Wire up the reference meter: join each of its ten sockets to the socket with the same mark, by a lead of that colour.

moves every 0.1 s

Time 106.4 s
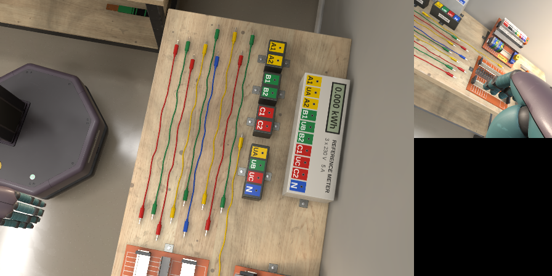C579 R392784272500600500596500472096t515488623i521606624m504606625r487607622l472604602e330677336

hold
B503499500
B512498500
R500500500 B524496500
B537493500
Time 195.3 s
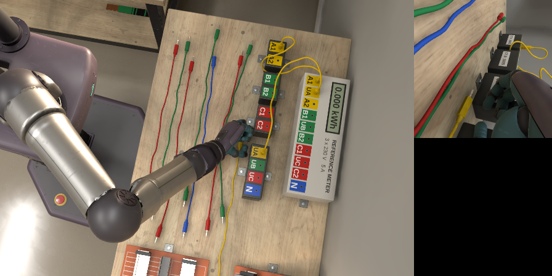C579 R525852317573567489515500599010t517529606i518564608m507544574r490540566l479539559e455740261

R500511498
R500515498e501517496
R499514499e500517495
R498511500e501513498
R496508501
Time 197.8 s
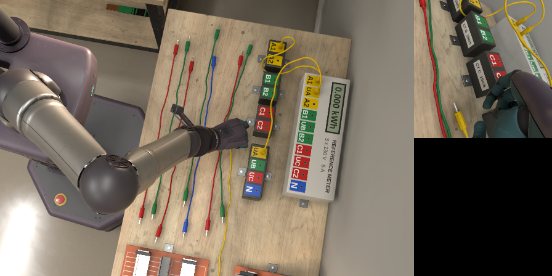C579 R514846317515598487585494553009t518530607i518564608m507544574r490540566l479539559e456720273

R497498497526534509500e486515473
R498501497524532507500
R501504497520525504500
R504506497514518502500
R504505498508510500500
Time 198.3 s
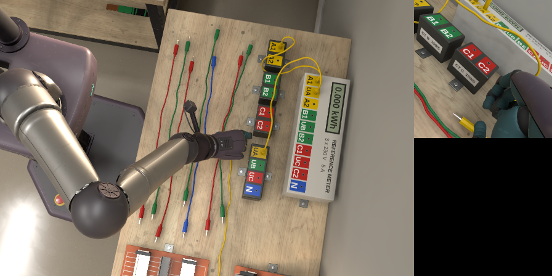C579 R513847317506599515599492512009t518530607i518564608m507544574r490540566l479539559e450728263

hold
R500501500
hold
R499500500500500500500
hold
R499502500
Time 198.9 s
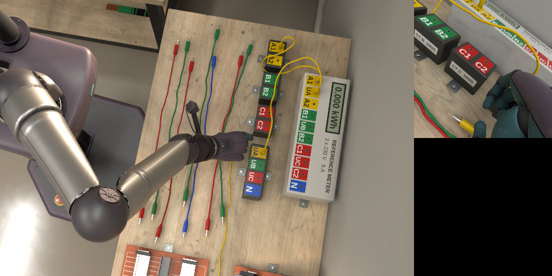C579 R514848317507598518599491507009t518530607i518564608m507544574r490540566l479539559e450730261

R499506500501498500500
R498515500502497500500
R498524499503495500500
R497528499503496500500
R498526499502497500500
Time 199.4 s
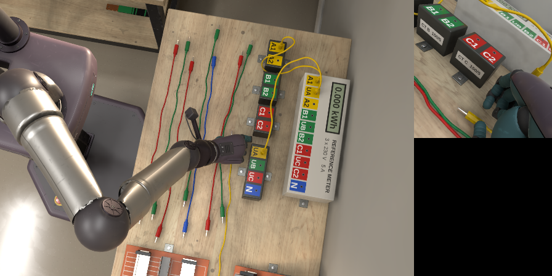C579 R513856317506598521599491512009t518530607i518564608m507544574r490540566l479539559e449738257

R498518501
R499510500
hold
Rt499499500
Rt499505500i500495500
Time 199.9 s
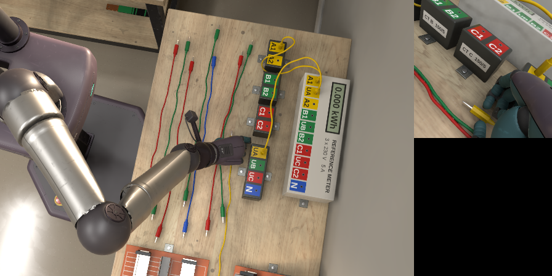C579 R513859317506597522599491513009t518530607i518564608m507544574r490540566l479539559e449743256

hold
Ri500495500
Ri501495500
Ri501495500
Rt500498500i501497500
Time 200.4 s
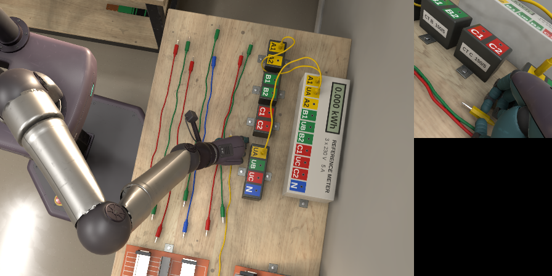C579 R513859317506597522599491513002t518534607i519557608m507544574r490540566l479539559e449743256

Rt501509494i502490494m500500499r500500499l500500499
Rt502520487i504481486m500500497r500500497l500500497
Rt503528481i505476480l501500497
Rm500500497r500500497
R499494501m500500497r500500497l501501498
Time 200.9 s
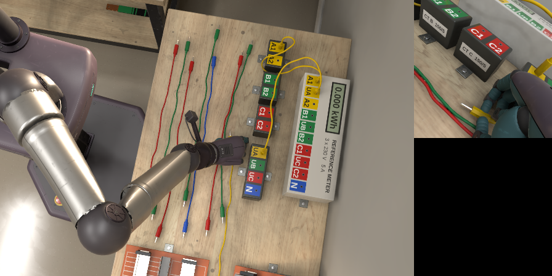C579 R513859317506597522599491513000t518536606i519556608m507544570r490540562l479539556e449744255

R499485501i506475480m500500497l501501498
R500476500t504526481i506474479m500500497r500500497l500500498e494478502
R499470500m500500497r500501497l500500498
R499474500
R499483501m500500497r500501497l500501498
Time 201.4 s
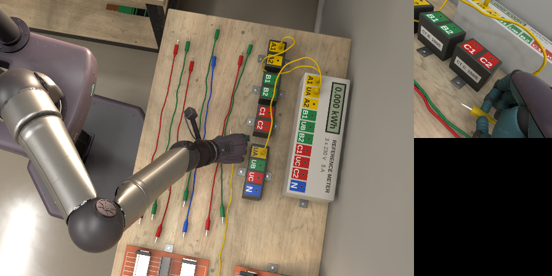C579 R513850317506597521599491512000t518537606i519556608m507544566r490541558l479540553e447736257

hold
hold
Rm500501498r500501499l500501499
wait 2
R498499508
R497499518
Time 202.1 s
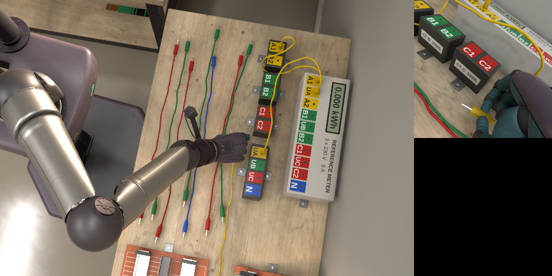C579 R513849317506597522599491512000t518537606i519556608m507545563r490542556l478542551e447734257

R496498533500500501500
R495498545
R494499554500501502500
R493499558500502502500e537497542
R493500560500503503500e537499546
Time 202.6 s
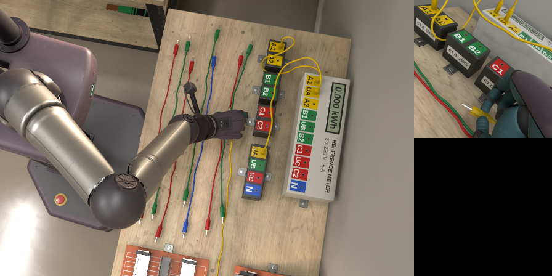C579 R512849335504598522599493511000t518537606i519556608m507545563r490542556l478542551e459732269

R493501561499504503500e536502549
R494505560499504503500e535505551
R494508559499504503500
R495514555500504503500
R495519550500504503500
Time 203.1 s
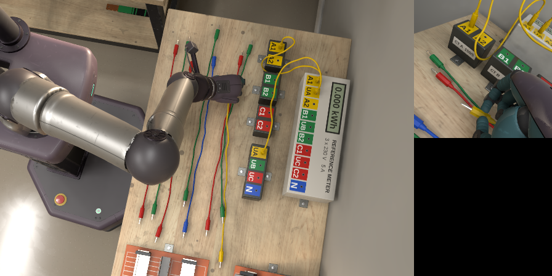C579 R510852359501598521600498506000t518537606i519556608m507545563r490542556l478542551e473734289

R496522537500503503500
R498520524500502502500t503521486i505479485r500501499
R499514512t501508496i502492496r500501500
Rt500499500i500501500r500499500
Rt500497500i499503500r500499500
